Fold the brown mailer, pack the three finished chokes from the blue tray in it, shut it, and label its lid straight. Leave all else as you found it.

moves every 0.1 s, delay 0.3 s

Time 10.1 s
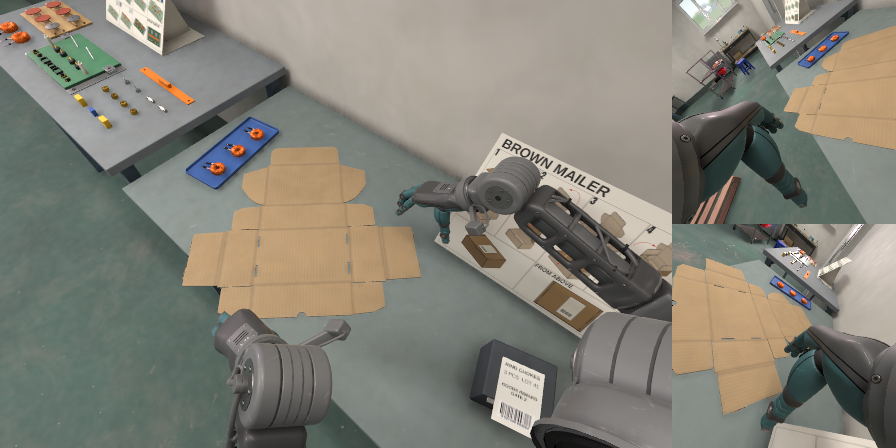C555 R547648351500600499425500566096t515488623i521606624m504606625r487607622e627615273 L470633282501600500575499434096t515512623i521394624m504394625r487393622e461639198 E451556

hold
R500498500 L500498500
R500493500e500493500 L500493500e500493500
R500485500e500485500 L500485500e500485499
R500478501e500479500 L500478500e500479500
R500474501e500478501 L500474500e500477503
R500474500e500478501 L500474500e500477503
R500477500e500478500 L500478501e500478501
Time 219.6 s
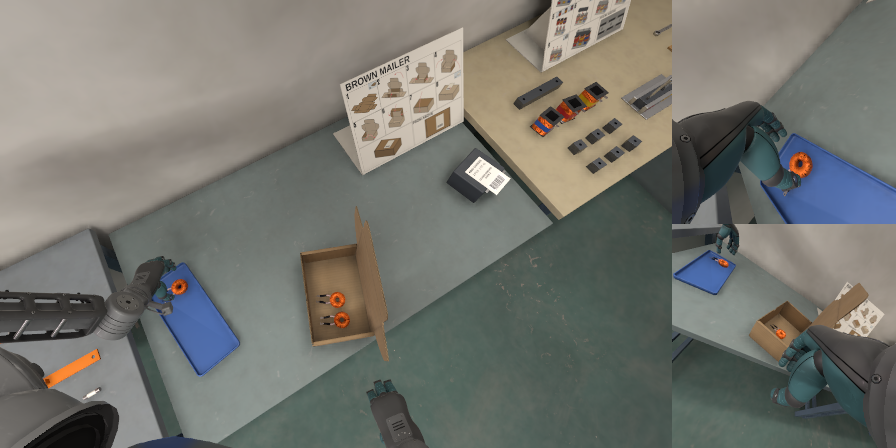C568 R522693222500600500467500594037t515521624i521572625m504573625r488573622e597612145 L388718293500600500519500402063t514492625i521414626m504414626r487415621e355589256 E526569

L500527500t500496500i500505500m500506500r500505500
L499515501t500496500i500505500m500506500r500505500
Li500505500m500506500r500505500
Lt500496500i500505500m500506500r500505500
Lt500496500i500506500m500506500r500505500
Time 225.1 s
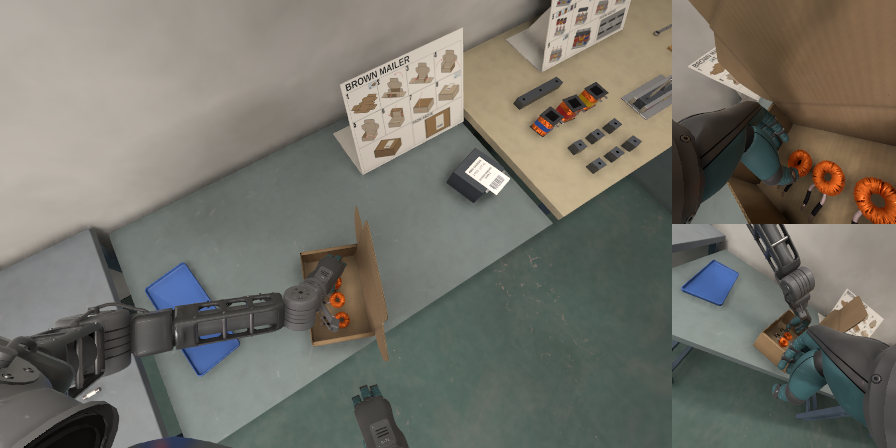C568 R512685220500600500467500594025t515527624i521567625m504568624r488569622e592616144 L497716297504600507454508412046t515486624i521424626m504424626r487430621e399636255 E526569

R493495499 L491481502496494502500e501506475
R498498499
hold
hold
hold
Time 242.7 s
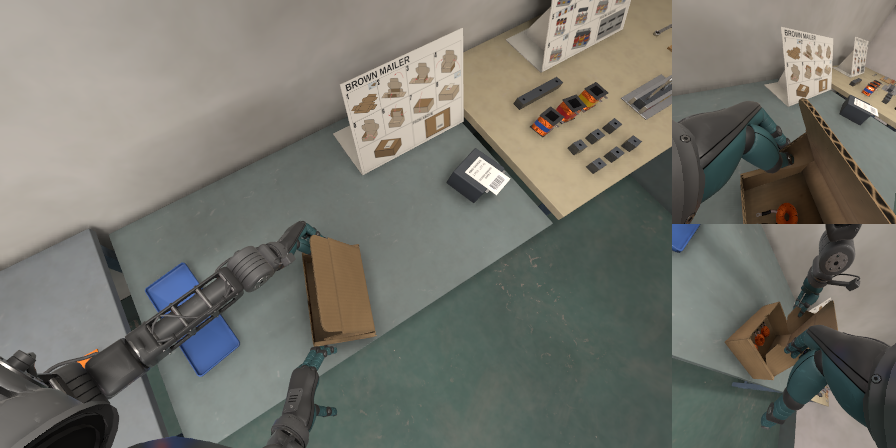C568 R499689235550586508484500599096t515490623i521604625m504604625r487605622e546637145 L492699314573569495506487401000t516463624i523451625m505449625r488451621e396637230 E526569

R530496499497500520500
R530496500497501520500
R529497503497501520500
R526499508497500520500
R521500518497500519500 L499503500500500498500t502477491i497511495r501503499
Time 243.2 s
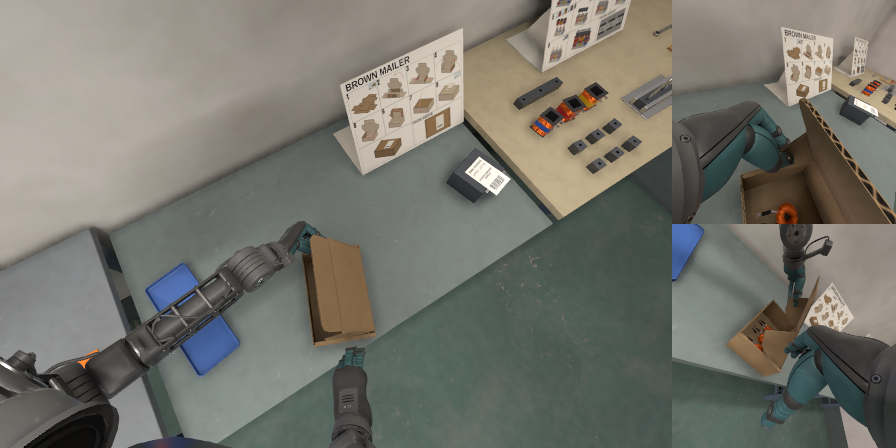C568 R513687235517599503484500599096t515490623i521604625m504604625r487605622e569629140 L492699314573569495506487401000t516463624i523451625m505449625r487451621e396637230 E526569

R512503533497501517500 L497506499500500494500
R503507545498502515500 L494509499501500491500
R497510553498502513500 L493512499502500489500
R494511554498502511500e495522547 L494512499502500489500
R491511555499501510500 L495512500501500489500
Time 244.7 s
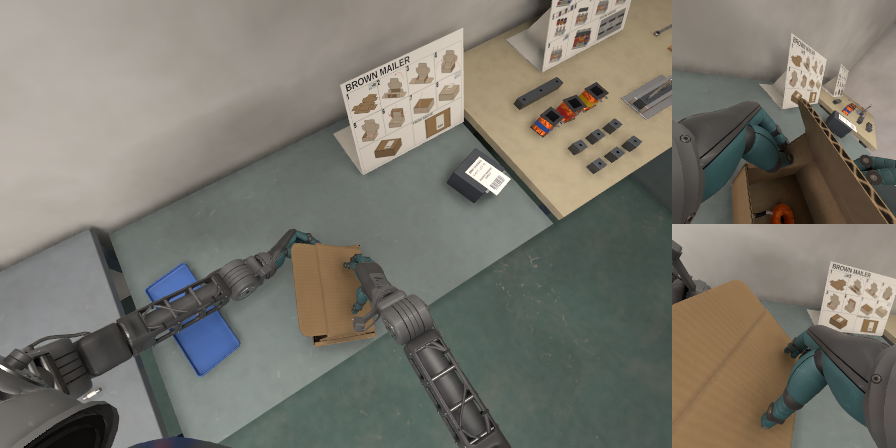C568 R508700288467594496488500599096t515490623i521604625m504604625r487605622e570640186 L488706313589546497502490401000t515463624i520450625m504449625r488450621e390634240 E526569

Lt500499500i500501500m500501500r500501500
Lt500502500i500498500m500498500r500498500
Lt500504499i500495500m500496500r500496500
Lt500508500i500486501m500493499r500490500
Lt500521499i500474498m500482500r500476500
Lt500529500i500462497m500472501r500472500
Lt500529500i500467498m500468501r500470501
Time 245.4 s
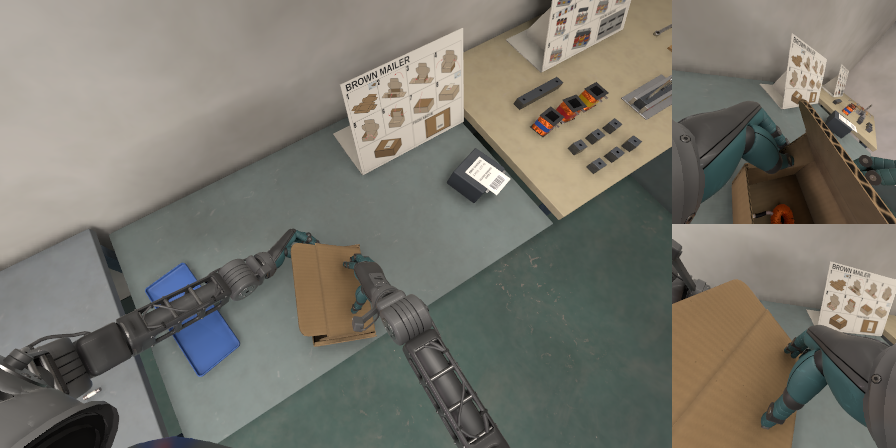C568 R508700288467594496488500599096t515490623i521604625m504604625r487605622e570640186 L488706313589546497502490401007t515467624i521445627m504445625r488445621e389634240 E526569

Lt500518500i500481500
Lm500487499r500487499
hold
Lr500497499
L499500500
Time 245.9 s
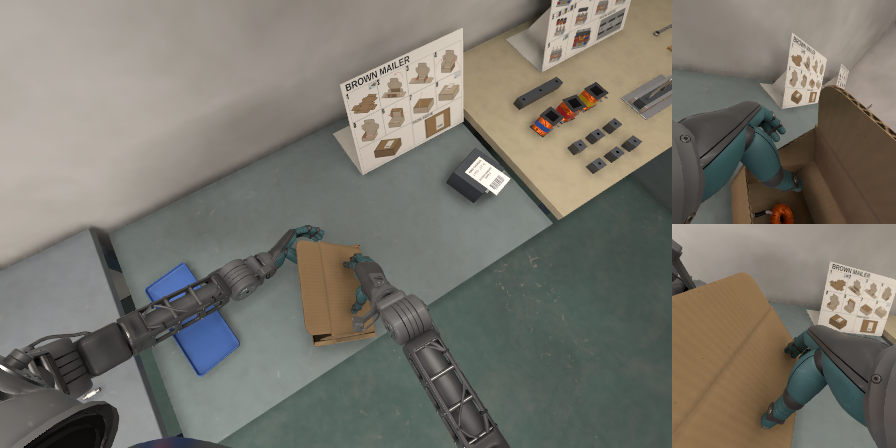C568 R508700288467594496488500599096t515490623i521604625m504604625r487605622e570640186 L488706313589546497502490401077t515500625i521406625m504410626r487409623e390634240 E526569

L498499500
L493496500
Rt500500499 L482490500
L471486504
L467485511
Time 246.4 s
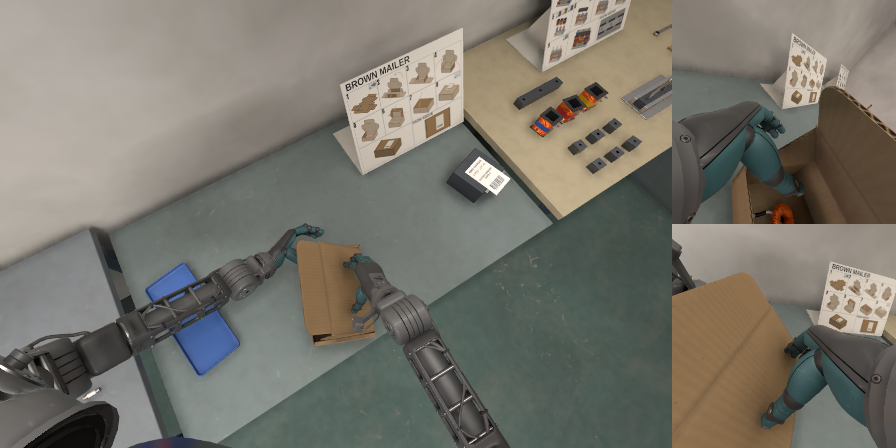C568 R508700288467594496488500599096t515490623i521604625m504604625r487605622e570640186 L487705313589546497502490401080t515501624i521406625m504406625r487405621e388633240 E526569

Rt501502501 L471487524
Rt501503501 L481492539500500501500
Rt502505502i501499500 L487494542501501505500
Rt502505501 L488493527502502512500
L486492510503502517500
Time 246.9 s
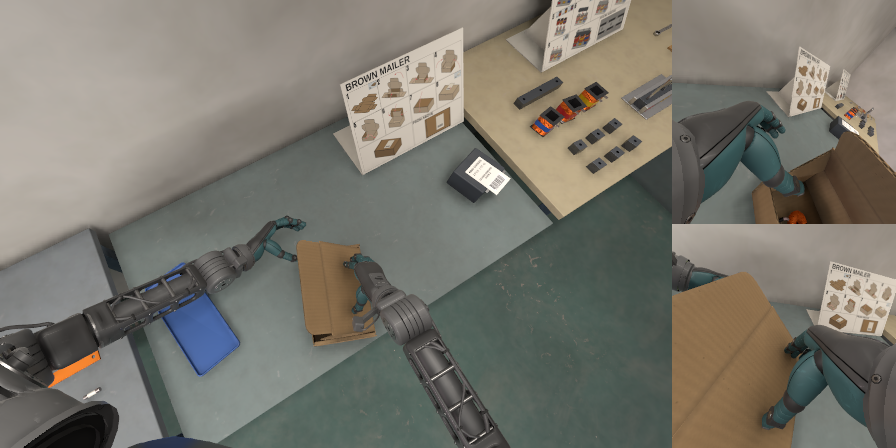C568 R508700288467594496488500599096t514490623i521604625m504604625r487605622e570640186 L473699322588547497503490401080t515501624i521406625m504406625r487405621e378625249 E526569

Rt501502500i500501500 L487492500503502519500
R497503499t502501500 L488492498504502519500
R493507499501500499500 L488491497504502519500
R489512498501500497500 L488491497504502518500
R488515498501500495500 L488491497504502518500e495496496
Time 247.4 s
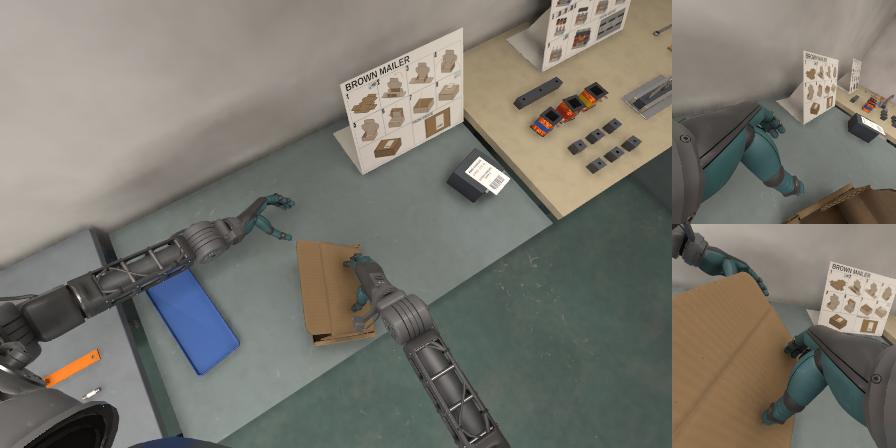C568 R508700288467594496488500599096t515493623i521605625m504604625r487605622e570640186 L467696329574567497501494400080t515501624i521406625m504406625r487405621e374622249 E526569

R488516498501501494500 L490494488504505518500e493493496
R489517498501501493500 L495498470504510516500e490490491
R490517497501500494500 L500503454504515515500e488489486
R493516498501500494500 L501504447505516514500e487488486
R495515498501500495500t500498500 L501504448505517514500e488488486
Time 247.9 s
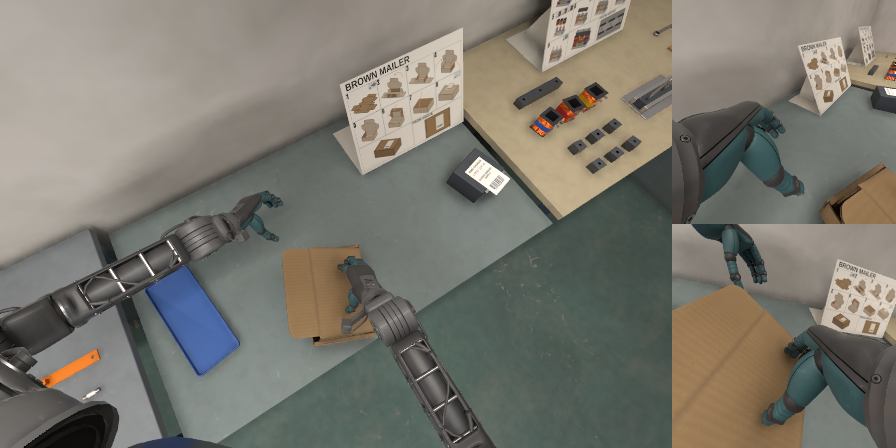C568 R504707287476597497488500599096t515493623i521604625m504604625r487605622e563642187 L460693323546589498493502400080t515501624i521406625m504406625r487405621e371619244 E526569

R496514498500500497500t499496500 L501504447504517514500e491489487
R497511498499500498500 L502504448504516514500e493491487
Rm501501501 L501504447504516514500
L501506449504516513500
L501510451504515513500
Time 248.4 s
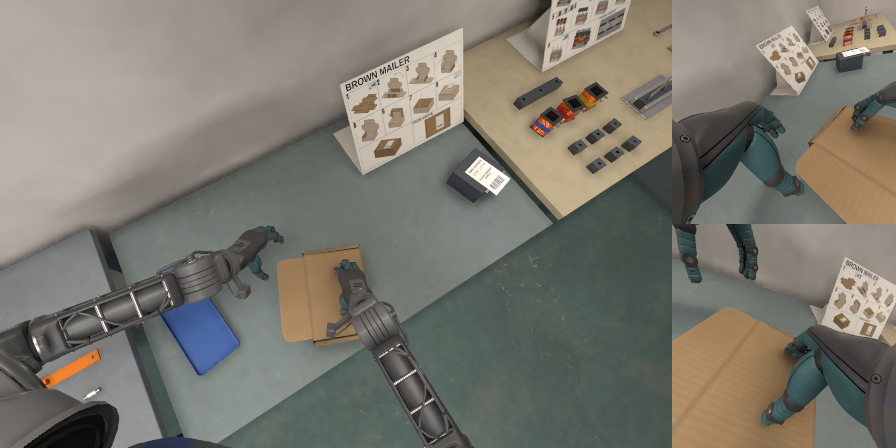C568 R502712287483598499488499599096t516490623i521604625m503604625r487605622e558644187 L460696295520598497462505407080t515501624i521406625m504406625r487405621e366614236 E526569

L500519461503512510500
L500531478501507506500
L499536492500503502500
Rm502502501 L499532498e511513497
L498525499500500500500
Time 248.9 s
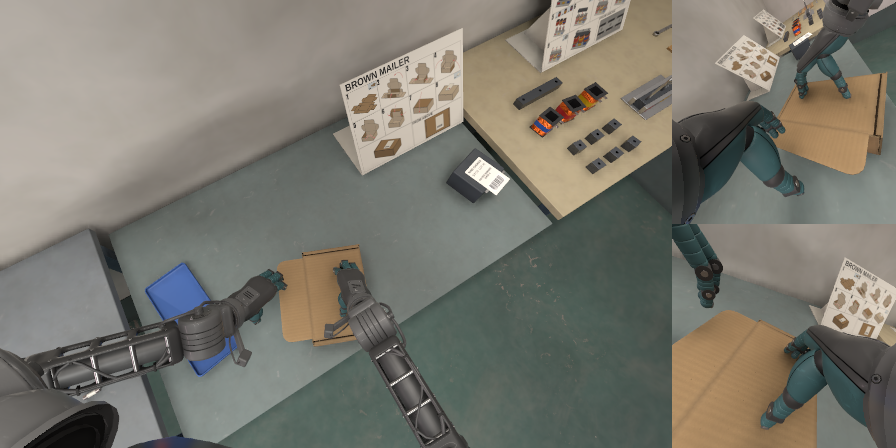C568 R502712287483599500488498599096t516489623i521604625m503604625r487605622e557644186 L459702275501600500442501418080t515501624i521406625m504406625r487405621e367615228 E526569

L499519501
L501516501
L502516501
Rm502503501 L504515501
L505513501
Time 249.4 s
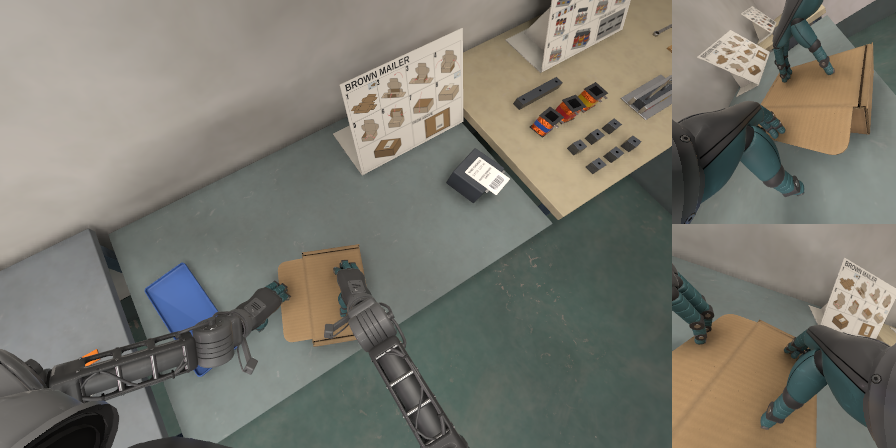C568 R502712287483599500489498599096t516489623i521604625m504604625r487605622e557644186 L460715274501600501441501419080t515501624i521406625m504406625r487405621e372620226 E526569

L504510501
Rm502504501 L503506500i501499500
L502504500
hold
hold
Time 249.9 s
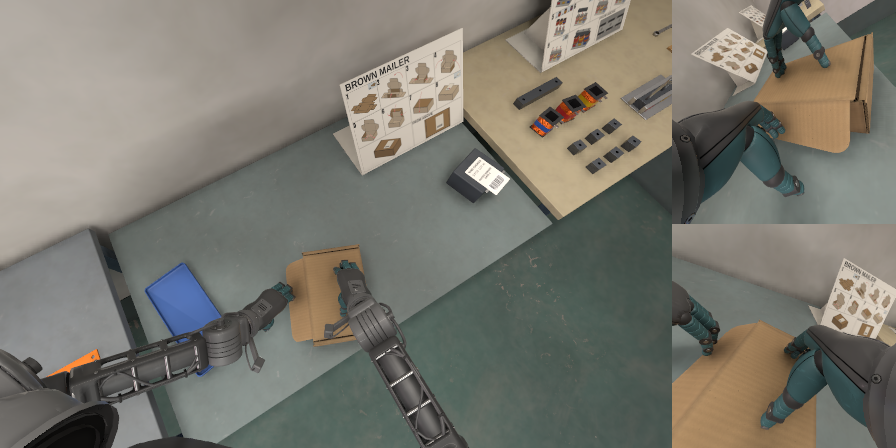C568 R502712287483599500489498599096t516489623i521604625m504603625r487605622e557644186 L462721274501600501441502419079t515501624i520407625m504406625r487405621e376624225 E526569

Rm501504500 Li502497500
hold
L494500498
L482495496i503496500
R506502500497499502500 L472488495
R520493502497499507500m500502501 L470481496
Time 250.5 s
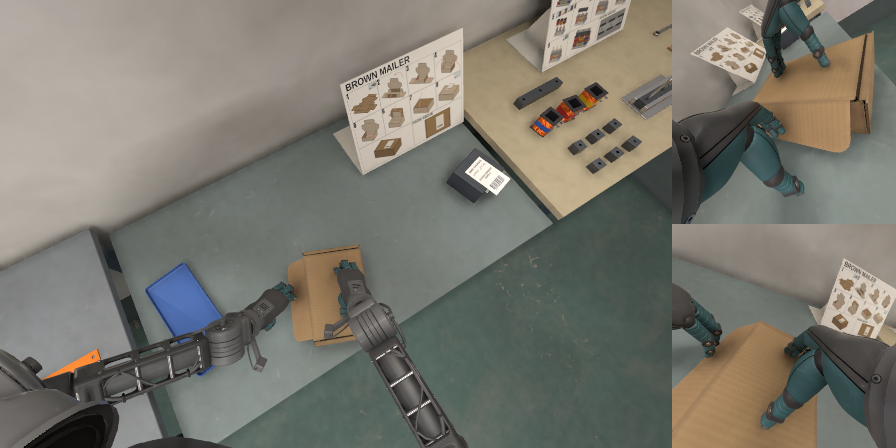C568 R502712287483599500489498599096t516489623i521604625m505606625r487605622e557644186 L462721274501600501441502419080t515501624i521406625m504406625r487405621e376624225 E526569

R533483505497499511500m499501501 L479472497i500501500
R539476507497500513500m499498500 L493462499i498502500e478473511
R538482507498500511500m499497499 L499464500i498502500
R537496507499500508500 L500480500
R533510505499500504500
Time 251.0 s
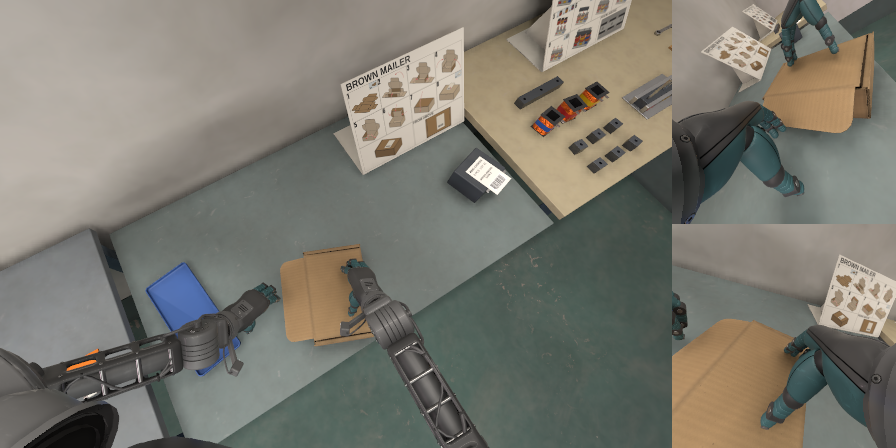C568 R510707288473596497488499599096t516489623i521604625m505608626r487605622e570640187 L451711272501600501441501419081t515501624i523404625m504406625r487405621e364611227 E526569

R521522502499500502500
R507528501
R497531500
R495525499
R496513499
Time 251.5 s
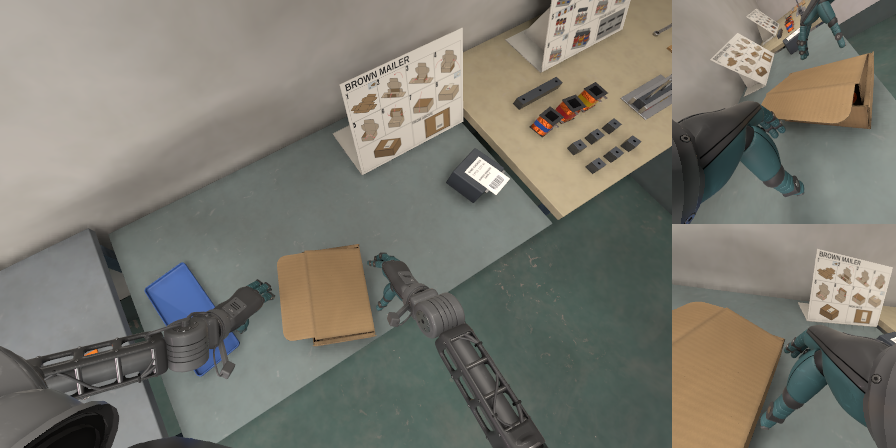C568 R525710290463593495488500599096t515489623i521604625m504605625r487605622e579636190 L451704272500600500441501419080t515501624i521405625m504406625r487405621e362608228 E526569

hold
hold
hold
hold
hold
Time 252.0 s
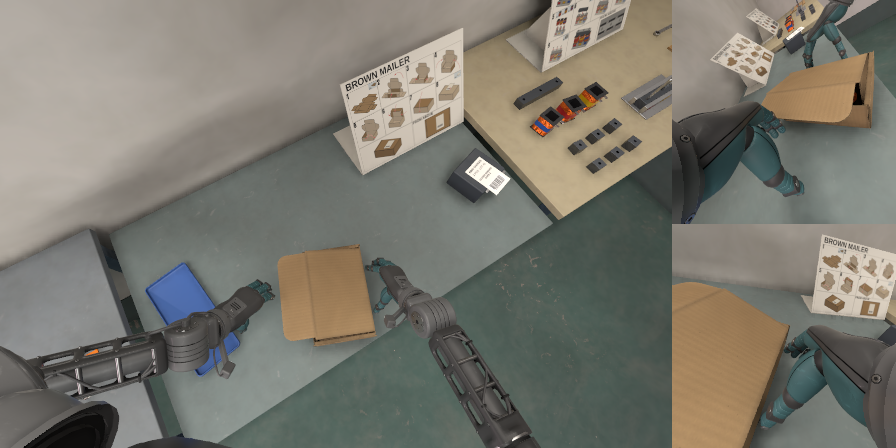C568 R524718290463593495488500599096t515489623i521604625m504605625r487605622e576637192 L451704272500600500441500419080t515501624i521405625m504406625r487405621e362608228 E526569

L499501501
hold
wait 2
R498500500 L507504501
R497500500 L514508502
R498500500 L515512502
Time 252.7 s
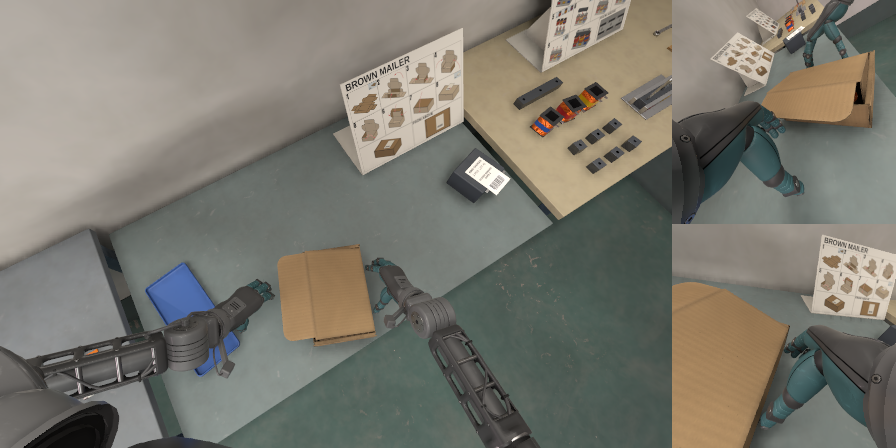C568 R524718290463593495488500599096t515489623i521604625m504605625r487605622e576637192 L451704273500600500441500419080t515501624i521405625m504406625r487405621e362608228 E526569

L511513502
L510509501
L512504502
L515501502
L517501503i502495499
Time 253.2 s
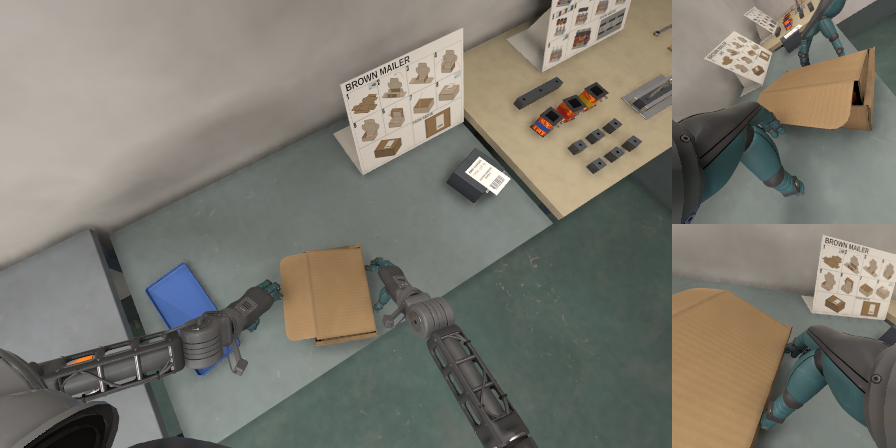C568 R523718290463593495488500599096t514489623i520604625m504605625r487605622e575637192 L457709273500600500441500419078t515501624i520409626m504406625r487405621e368615227 E526569

L520501503i503493499
Ri503499500 L522501503500500499500i503492499
Rt503500500 L523501504501500496500i504491499
L523501504501501492500i503491499
Rt503500500i503499501 L522501504501501491500
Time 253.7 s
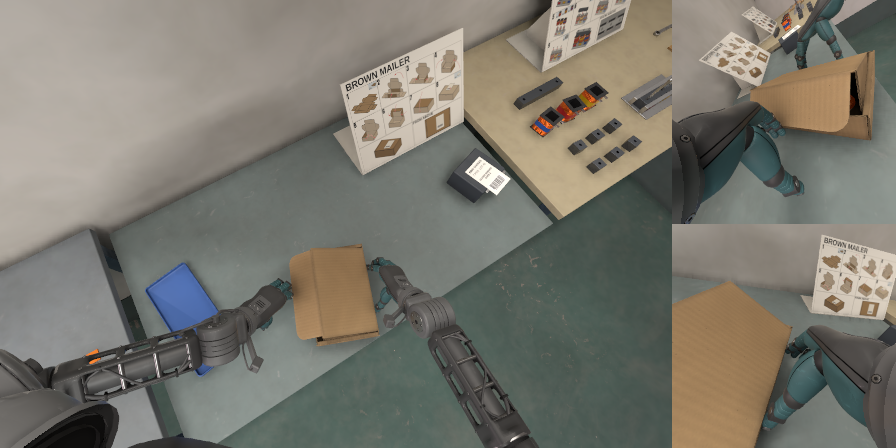C568 R524718290463593495488500599096t513489623i519604625m504605625r487605622e576637192 L465710275500600500442501419078t515501624i520410626m504406625r487405621e373621227 E526569

Rt503500500 L522501504502501491500
Rt503500500 L522500503502500491500i501495499
Rt503500500 L521499504501500492500
Rt503500500 L517499503501500493500
Ri503498501 L512499502501500495500i501497499
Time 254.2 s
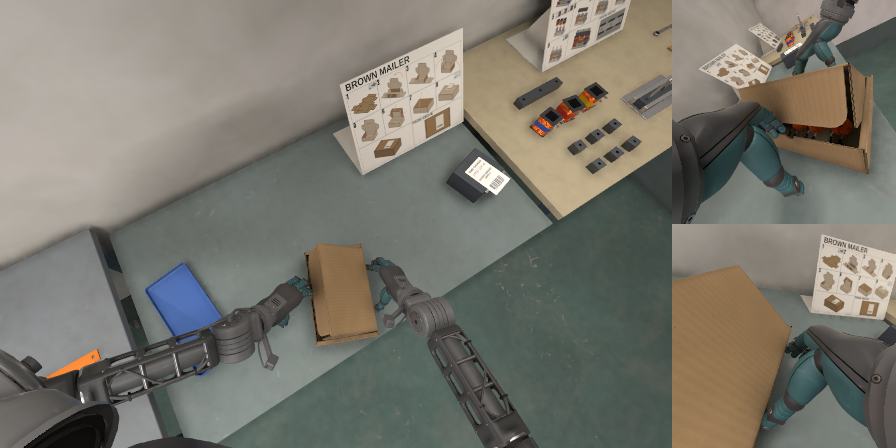C568 R524718290463593495488500599096t514490623i521605625m504605625r487605622e575637192 L477711277515599503442511419081t515501624i522404625m504406625r487405621e379626225 E526569

L496497499500500501500i500498499e494497506
Rt503501500 L480493497499500507500e483489513
Rt503503500 L468488496498501512500i500499499e476482513
Rt502504500 L464485494498501513500i500499500e474477512
Ri501499500 L466478498499504509500i500501500e469471519
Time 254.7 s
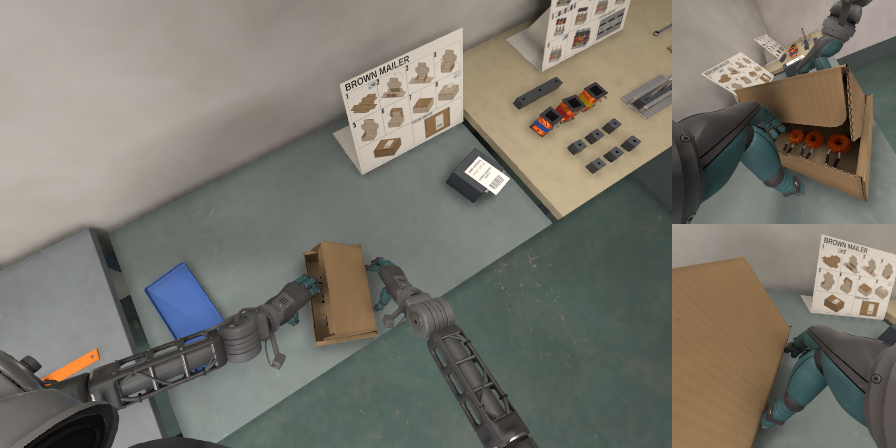C568 R523718290463593495488500599096t517490623i522604625m504605625r487605622e575637192 L476709277516599503443512419081t515501624i522403625m504406625r487405621e379626226 E526569

Rt502503501i500499500 L470473503501509503500e467465526
Rt501502501 L479471507502513497500i499502500
Rt500502501 L488471509502514493500i499502501
Ri499500500 L493472510503514491500
L493474510503514491500
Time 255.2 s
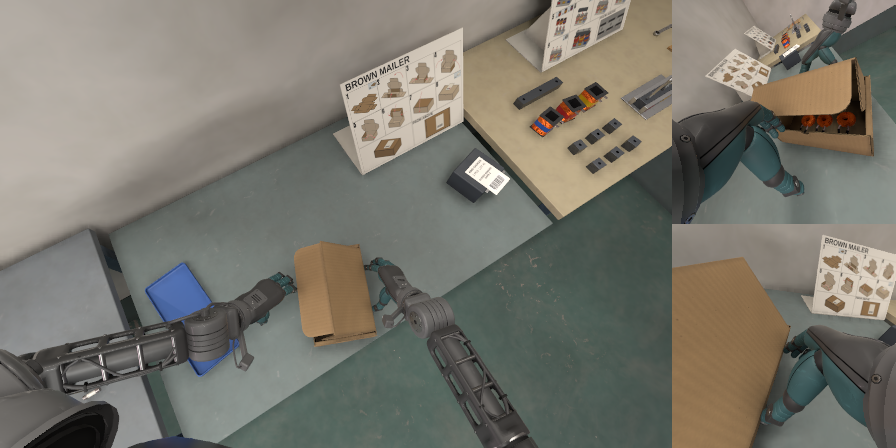C568 R523718290463593495488500599096t517493623i522603625m504605625r487605622e575637192 L462697277508600503433508426081t515501624i522404625m504406625r487405621e363610236 E526569

Rt500501500 L496484506501509494500i500501500
Ri499501500 L499494503
Rt500501500
Rt499498500
Rt499495500 L499500500
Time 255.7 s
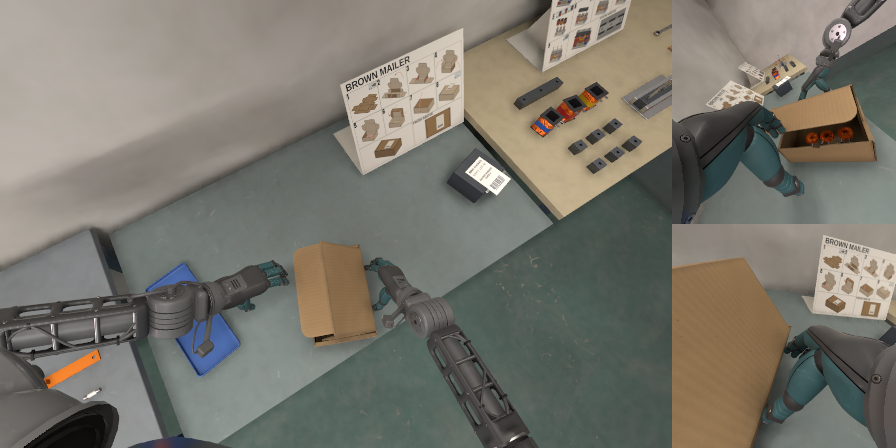C568 R523718290463593495488500599095t516495624i521604625m504605625r487605622e575637192 L460687281520598503422518440080t515501624i521406625m504406625r487405621e357597246 E526569

Rt499495500
hold
L509497502501502501500
L527492504501505504500e511515519
L542488507501508506500e519527524
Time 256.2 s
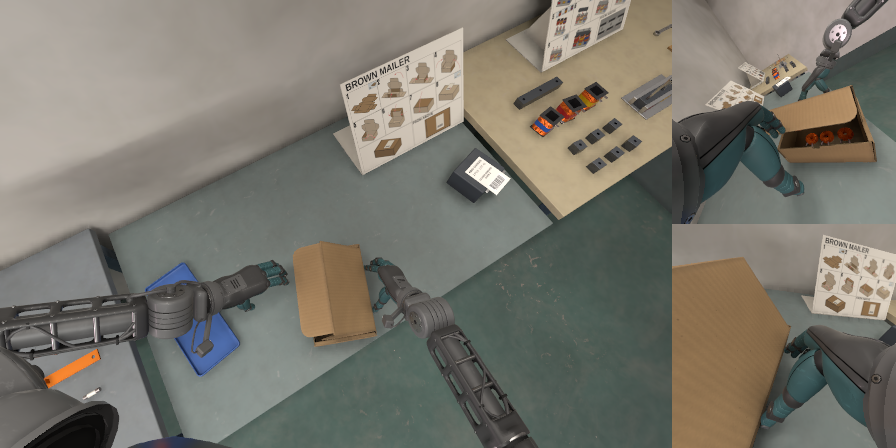C568 R523718290463593495488500599096t515490624i521604625m504605625r487605622e575637192 L460687281520598503422518440080t515501624i521406625m504406625r487405621e357597246 E526569

L550489506500508506500e527536524
L550494506500507505500e533540520
L548502507500504503500
L541509507
L525514504500501498500
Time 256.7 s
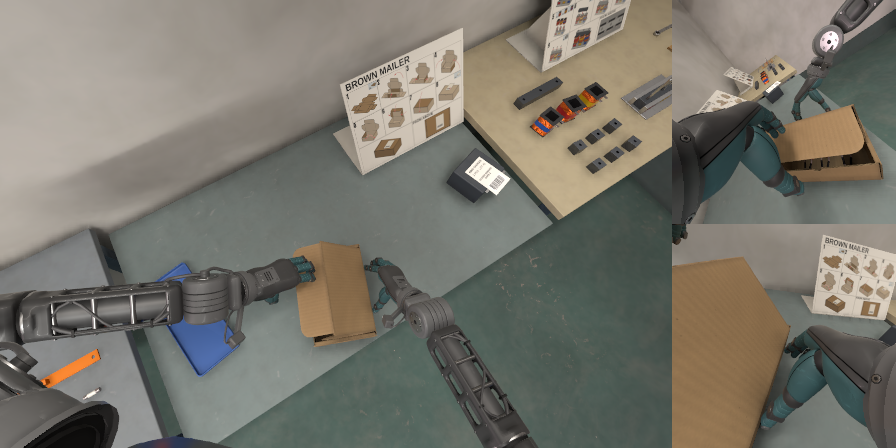C568 R523718290463593495488500599096t515490624i521604625m504605625r487605622e575637192 L483683284511599503414511450080t515501624i521406625m504406625r487405621e368611256 E526569

L510516502
L505519501500500500500
L509521502500499503500t500499500
L512520502499500507500
L510519502499500508500
